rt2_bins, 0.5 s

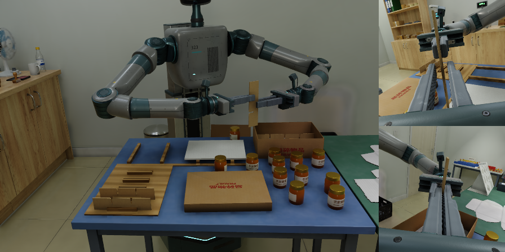R 544 -15 248, 0 100 0, 100 0 0, 2. L 545 14 218, 1 -100 0, -100 -1 0, 20. Base. Camera 1588 -747 603, -86 38 -35, 42 91 -5

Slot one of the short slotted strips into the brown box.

0 128 128 128 128 128 128 255 128 128 128 128 128 128 255 128 128 128
